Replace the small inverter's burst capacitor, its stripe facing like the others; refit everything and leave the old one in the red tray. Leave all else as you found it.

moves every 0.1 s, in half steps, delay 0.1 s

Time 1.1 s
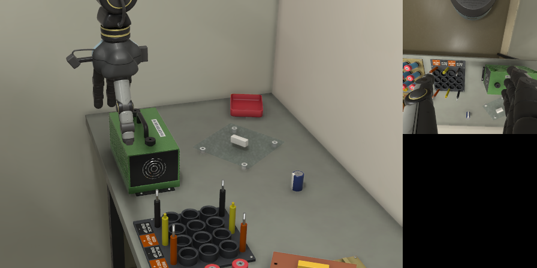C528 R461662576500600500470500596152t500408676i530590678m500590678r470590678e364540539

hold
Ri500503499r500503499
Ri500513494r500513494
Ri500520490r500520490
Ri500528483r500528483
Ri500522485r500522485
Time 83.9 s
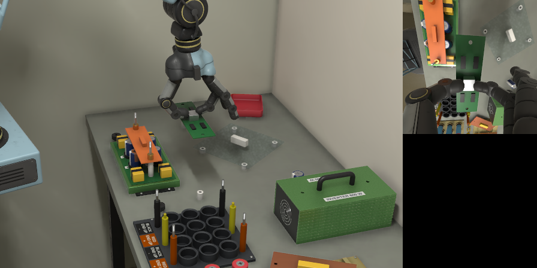C528 R506684617508600503595492530017t500477658i530596676m500517659r470595676e425532585

R605528444
R599538447e585538486
R590552452
R566574466
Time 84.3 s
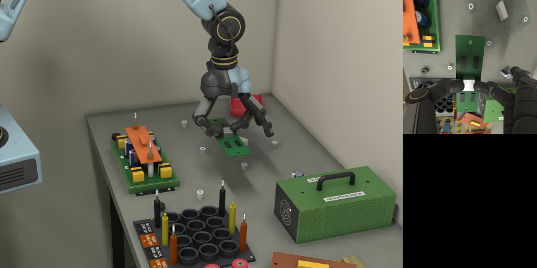C528 R526691606507600502595492530017t500477658i530596676m500517659r470595676e442539583

R538594480
R513610494
R502614498
R498608500
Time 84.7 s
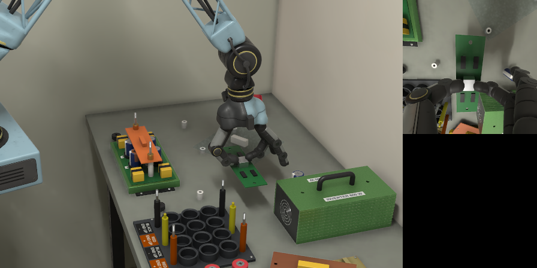C528 R531712603507600502595492530017t500477658i530596676m500517659r470595676e457550585

R498592502
R498568502
R498546500
R498524500
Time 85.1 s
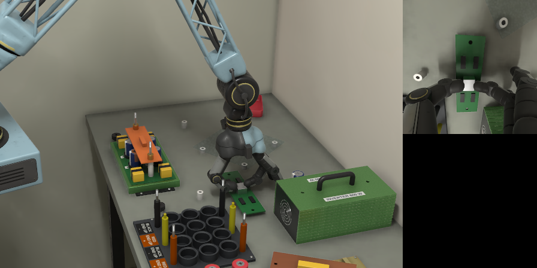C528 R531727603508600502595492530017t500477658i530596676m500517659r470595676e467559587

hold
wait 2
R498502500t500508496m500487494
R498500500t500500501m500499500
R498498502t500499500m500500501
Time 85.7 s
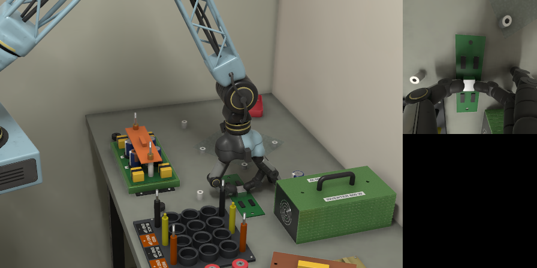C528 R531727603508600502595491530018t500477658i530596676m500518659r470595676e467559587

Rm500501500
R500500502t500499499
R500500500t500499499m500501499
R500498500t500495500i500502499m500505500r500502499
R500494500t500491500i500515492m500511500r500515492
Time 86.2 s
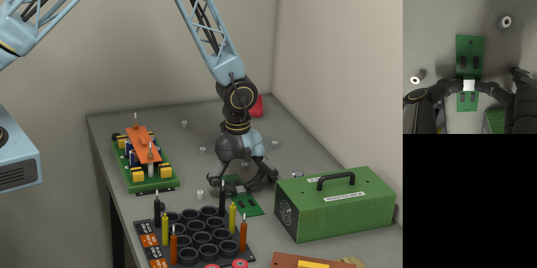C528 R531727603508600502595491530022t500475657i530596676m500520659r470595676e466559587

R500480500t500493500i500520488r500520489
R500464500t500497500i500520486m500506500r500520488
R496434501i500514489r500515489
R486412502i500510492m500500501r500509492
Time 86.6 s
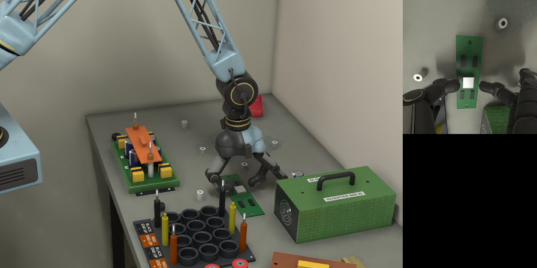C528 R531724604508600503595491530038t500468657i530614666m500529659r470614666e464557587

R465400507i500506495
R437408513500500498500r500505496
R416422520502500498500i500501499r500508493
R402432522i500501499
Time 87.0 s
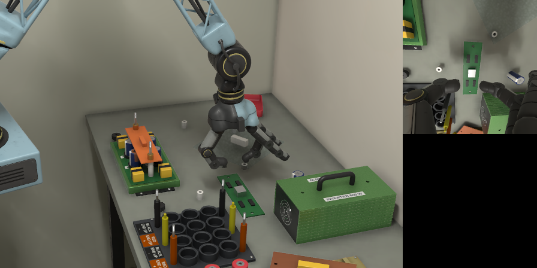C528 R525706605509600503595490530038t500468657i530623658m500530660r470619662e449545585

R396442523500500500500r500504496
R394448524500500500500r500500499
R391454526500500498500
R390456524502500498500
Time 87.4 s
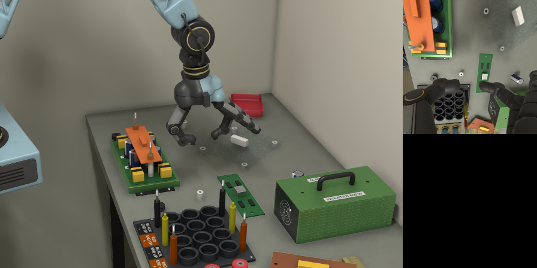C528 R502692610512599503595488530038t500468657i530624657m500529660r470624657e423531584

R388466524r500501500
R394478524
R414510521500500500500
R440542515
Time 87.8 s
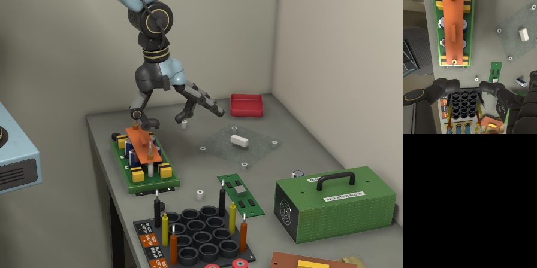C528 R481686615513599504594486530038t500468657i530624657m500529660r470626656e406526581

R469568509
R490578503
R498566500
R500548498
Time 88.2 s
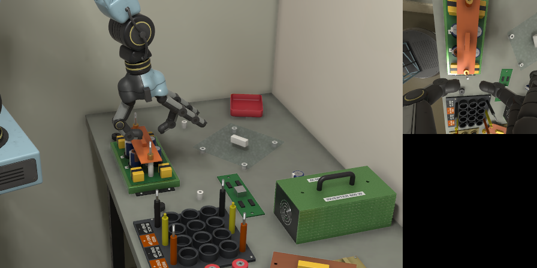C528 R475697617514599504594486530038t500468657i530624657m500529660r470625657e413528586

R500522498
hold
hold
R500500500
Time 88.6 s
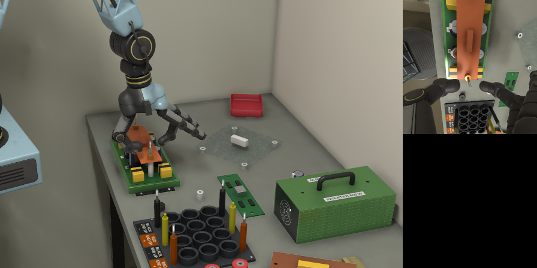C528 R475703617513599504594486530038t500468657i530624657m500529660r470625657e420531590

hold
hold
hold
R500510500t500502501m500498500
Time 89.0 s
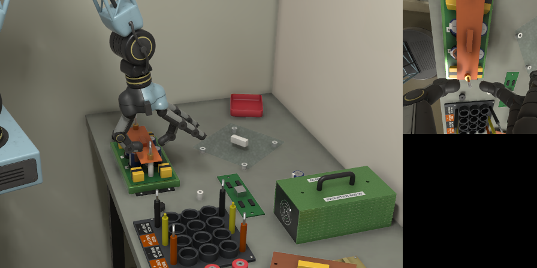C528 R475704617513599504594486530038t500468657i530624657m500529660r470625657e420531590

R500524500t500505501m500495500
R502532500t500505500m500495500
R502532500t500504500m500495500
R500524500t500503500m500495500
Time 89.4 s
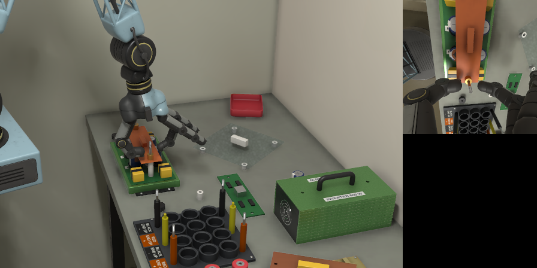C528 R475708617513599504594486530029t500472658i530624657m500525660r470625657e424533592

R498518500m500495500
R500508500t500503500m500495500
Rt500504500m500495500
Rm500495500
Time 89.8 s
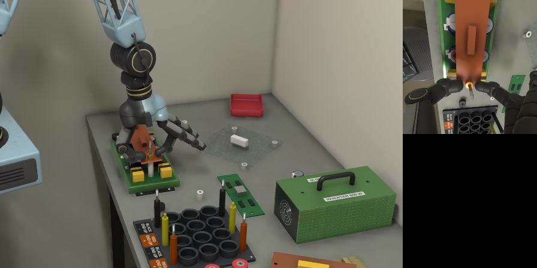C528 R475711617513599504594486530021t500475658i530624657m500519660r470625657e427535595

Rt500504500m500495500
Rt500504500m500495500
Rt500504500m500499500
Rt500500499m500497498
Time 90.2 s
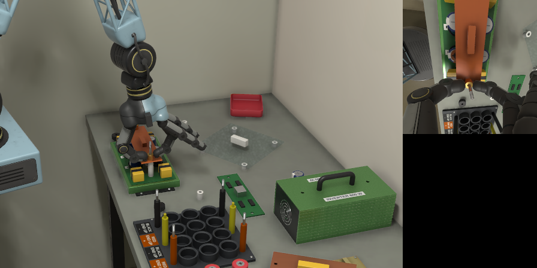C528 R475711617513599504594486530013t500479658i530624657m500515661r470625657e427535595

Rt500502498i500495504m500493496r500497503
Rt500505497i500493506m500488494r500493506
Rt500506497i500492506m500489494r500491508
R500498500t500507497i500492506m500488494r500492506
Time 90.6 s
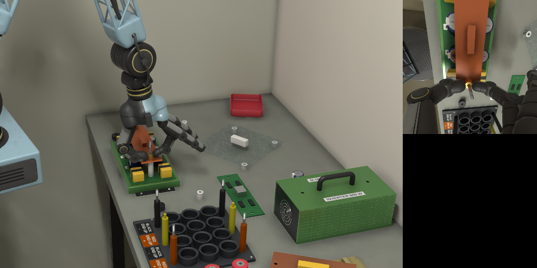C528 R475711617513599504594486530011t500480657i530618662m500513660r470619662e427535595

R498492500t500506498i500492506m500490496r500492506
R498480500t500503499i500492505m500494498r500493505
R498464500i500492505m500495498
R500436500i500492505
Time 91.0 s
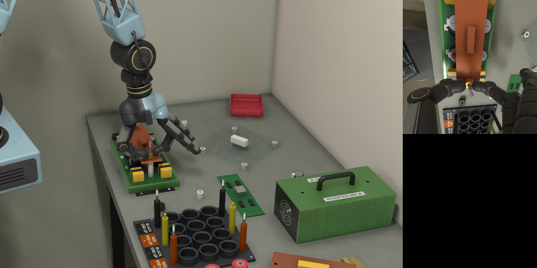C528 R475708617513599504594486530011t500480658i530609668m500514661r470607671e424533592

R500412500i500493504
R500396500i500493504
R503398506500498500500i500493504m500493496
R513422530500490502500t500504498i500493503m500491495r500502498
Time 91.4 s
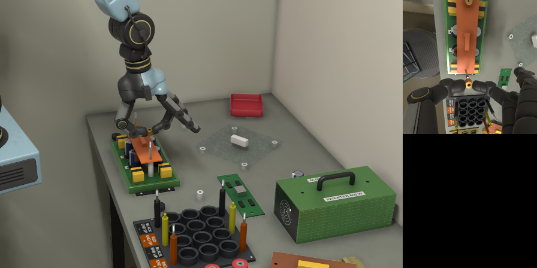C528 R475691617514599504594485530011t500480658i530601673m500514661r470606672e411527584

R525454557500480502500t500505498i500495503m500490495
R536496582498470500500t500506497m500490494
R542524595500466500500m500489494r500504497
R541544601500464500500t500507497i500499500m500488494
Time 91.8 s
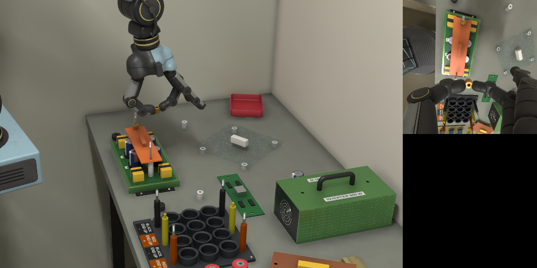C528 R480684629513599506589486544010t500480658i530596676m500513660r470602674e406526583

R541550601500466500500i500499500
R541554599502466500500m500489494
R541552599502466500500
R543554597502464500500
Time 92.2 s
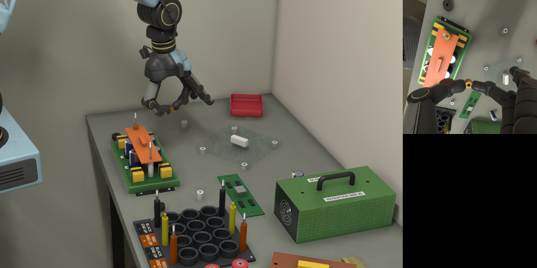C528 R488694649510599508576487564010t500480658i530595676m500513660r470602674e423533595

R541556599502464498500
R540562595502466498500
R538566591502468500500
R537574584502472500500
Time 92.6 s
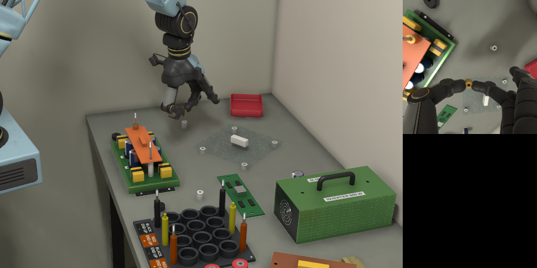C528 R496705668508599510559487580010t500480658i530595676m500513660r470602674e439544606

R533582574502476500500
R521586549502484498500
R512582525502490498500
R503566506
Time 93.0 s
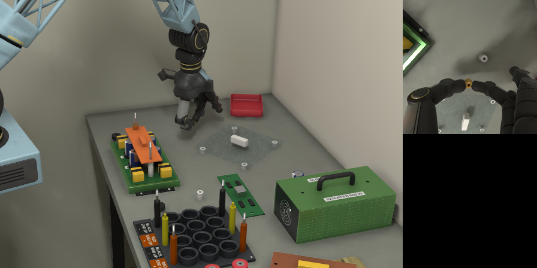C528 R502723681506599511546487588010t500480658i530595676m500513660r470602674e455561619

R502546500
R500524498
Rt500504498i500499500m500492497
Rt500504498m500492496
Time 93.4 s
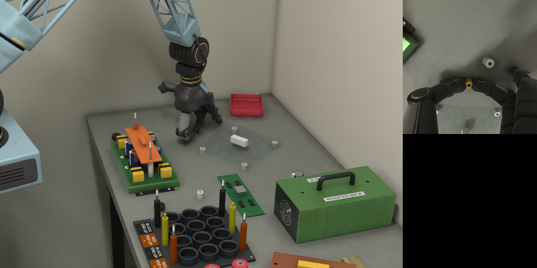C528 R502729681506599512545486588010t500480657i530595676m500513660r470602674e457564621

Rt500505498i500499500m500491496
Rm500490494
Rt500503499m500495498r500503498
R500500498t500500501m500499500r500501500
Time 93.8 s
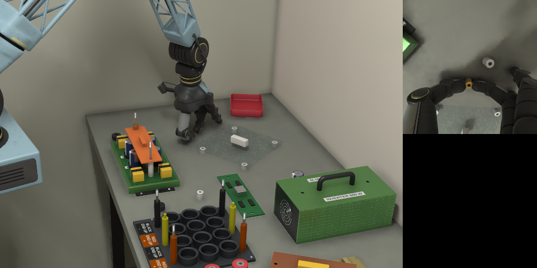C528 R502729681507599512545486588010t500480657i530595676m500513660r470601674e457564621

Rt500499500m500501500
R500498498
Rt500498500m500500499
Rt500498500i500502499m500501500
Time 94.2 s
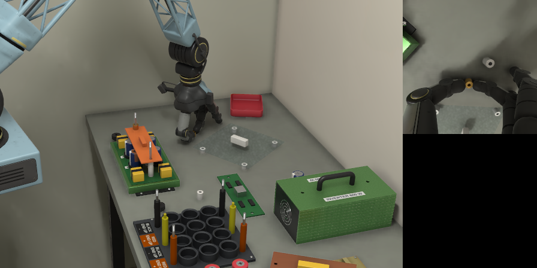C528 R502729681507599512545486588014t500479658i530594676m500515661r470602674e457564621

Rt500494500i500507497m500506500r500505497
R500498500t500490500i500518490m500512499r500513491
R500488500t500489501i500518490m500512499r500515489
R500472500t500490501i500515490m500509500r500510493
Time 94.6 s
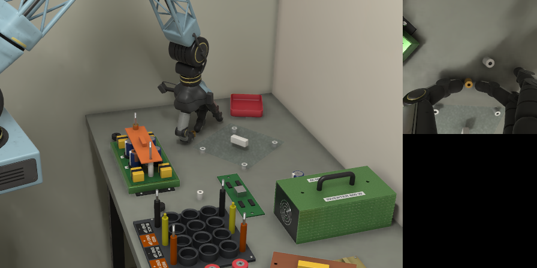C528 R502728681507599512545486588031t500471658i530609668m500525660r470612667e457564621

R498448498t500496500i500511492r500511491
R495420497500502500500t500499500i500509493r500508493
R482402490500510500500t500502500i500508494r500506495
R462398477500522500500
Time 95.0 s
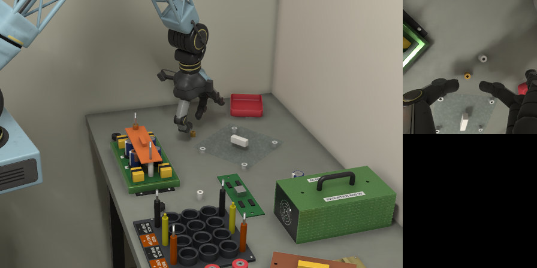C528 R501714681507599512547486587039t500467658i530621659m500529660r470620661e450555615

R442408466500532502500t500502500i500503498
R431420460500538502500r500503497
R427434456500542502500
R427442454498542500500r500502498
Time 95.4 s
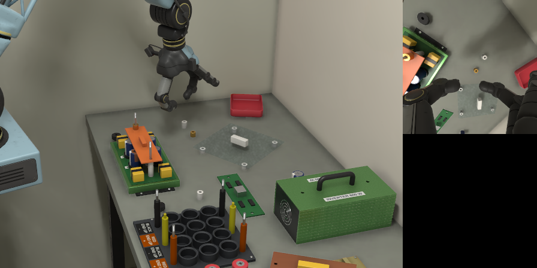C528 R490699674509599511564485575037t500468658i530625657m500529660r470622659e436544610

R427448456498542500500r500504496
R427452456498542500500
R427460456498542502500
R427468456498540502500
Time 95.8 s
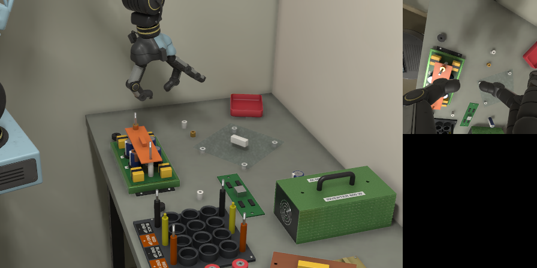C528 R474688664513599508586485550037t500468658i530624657m500529660r470622660e413532602

R436492461498536502500
R449524469498530500500
R467556481498520500500
R485578492
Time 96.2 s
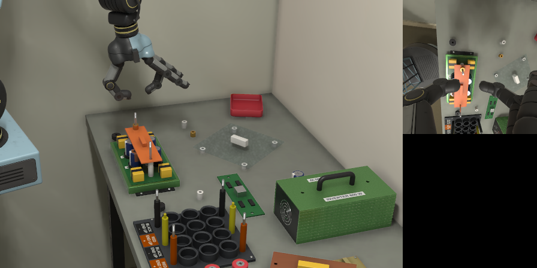C528 R463691658514599504594485531037t500468658i530624657m500529660r470622660e407530602

R497576496
R500560500
R500534500
hold
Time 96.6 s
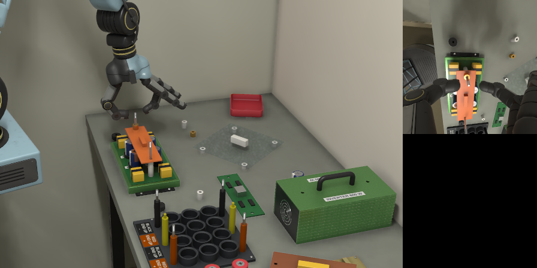C528 R463703658513599504594486530037t500468658i530624657m500529660r470622660e413535611

hold
R500500500
hold
hold
hold
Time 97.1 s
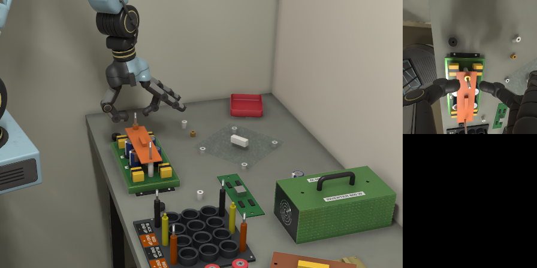C528 R463704658514599504594486530037t500468658i530624657m500529660r470622660e413535611

R500512498t500502500m500498500r500503497
R500524498t500505500m500495500
R500532498
R502530500t500504500m500495500
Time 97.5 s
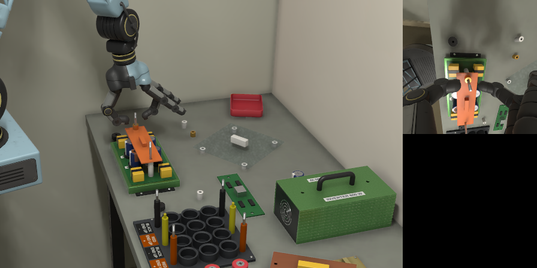C528 R463707658513599504594486530032t500471658i530624657m500526660r470621660e414536613

R500524498t500503500m500495500
R500516500t500503500m500495500
R500508500t500503500m500495500
Rt500504500m500495500
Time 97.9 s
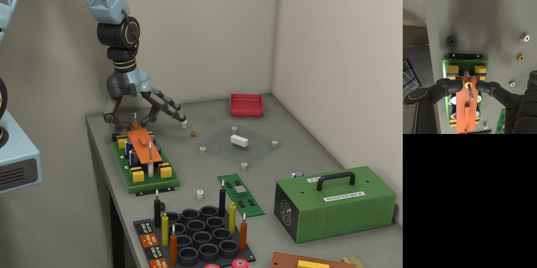C528 R463711657514599504594486530022t500475658i530624657m500520660r470621660e417538617

Rm500495500
Rt500504500m500495500
Rt500504500m500495500
Rt500504500m500499500
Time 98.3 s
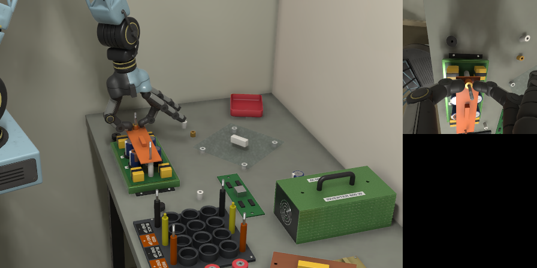C528 R463711657513599504594486530014t500478658i530624657m500515660r470621660e417538617

Rt500500499m500497498r500503497
Rt500503498i500496504m500493496r500500499
Rt500505496i500493506m500488493r500496503
Ri500493506r500494505
R498498500t500507497i500492506m500488494r500494504
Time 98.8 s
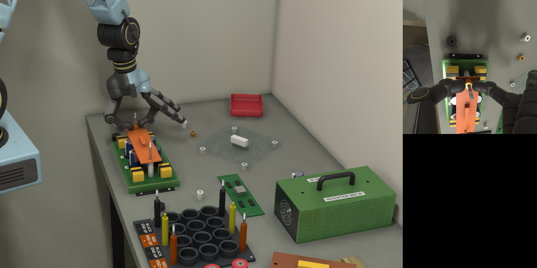C528 R463711657514599504594486530011t500479657i530620661m500514659r470615665e417539617

R498492500i500492506m500489495r500496503
R500478500i500492506r500496502
R500462500i500492505r500495503
R500432500i500493505m500488494
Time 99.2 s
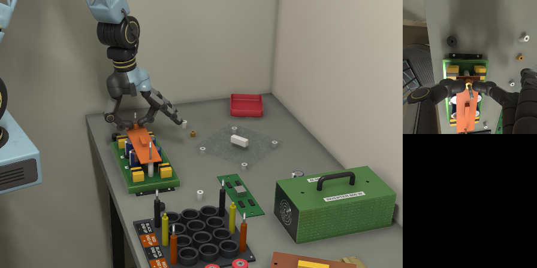C528 R463709657513599504594486530011t500480657i530611668m500514660r470609669e415537614

R498410500r500494504
R498404502i500496502r500494503
R495418509i500501499
R488456528
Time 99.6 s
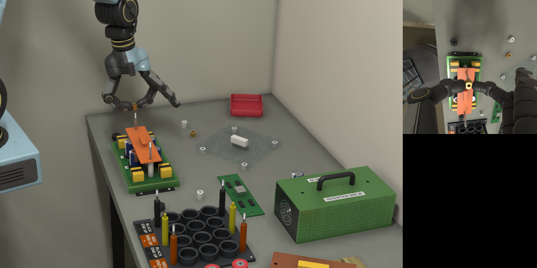C528 R462694657514599504594485530010t500480657i530605672m500514660r470603673e408531604

R476494546i500498501r500496502e502504514
R469540563e522520555
R466568574r500495502e526534583
R462588574i500497502r500497501e525546603
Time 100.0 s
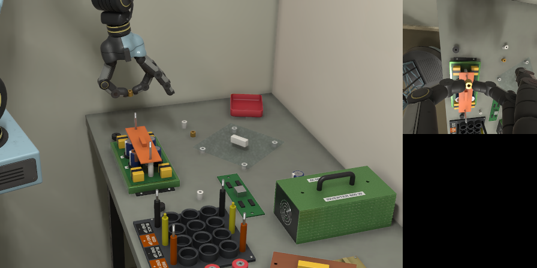C528 R458693667514599504594486530010t500480657i530603673m500514660r470598675e408533610

R464592572e520552606
R469598563r500499500e516556607
R474600554i500500499e511562605
R481598537
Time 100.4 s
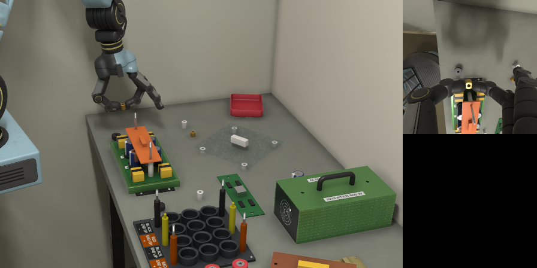C528 R452709680513599503594486530010t500480657i530601674m500514660r470595676e411541626

R487586522
R495568509i500496502
R498548502i500494503
R500524498
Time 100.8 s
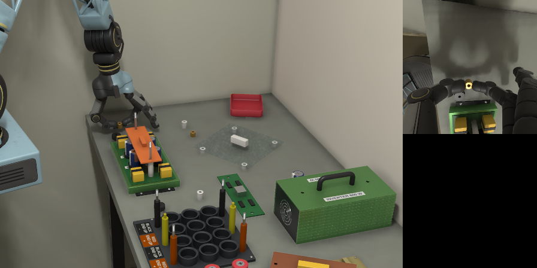C528 R449727686513599503594486530010t500480657i530601674m500514660r470595676e413552642

hold
hold
hold
Rt500503499m500494497
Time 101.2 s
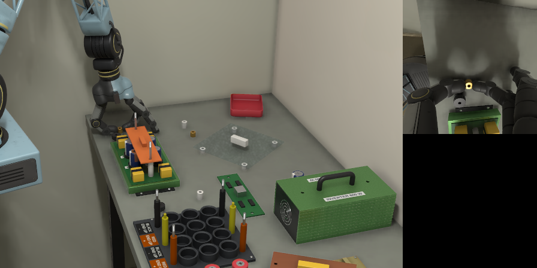C528 R449729686514599504594486530010t500480657i530596676m500514660r470595676e413554645

R502500500t500500501i500501500m500499500
Rt500499500i500501500m500501500
R500498500t500499500i500500499
Rt500499499i500499500m500500499
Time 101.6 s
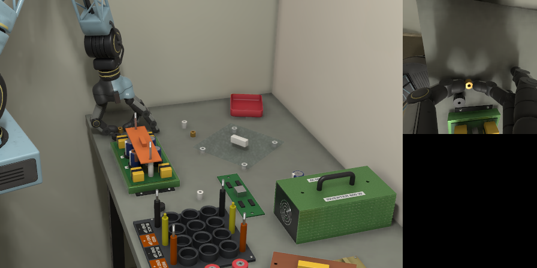C528 R449729686514599504594486530013t500479657i530597676m500516660r470595676e413554644

Rt500498500m500500499
R500498498t500495500i500502499m500505500r500502499
R502494498t500490502i500514492m500511500r500514492
R500480498t500491501i500520489m500512500r500520489
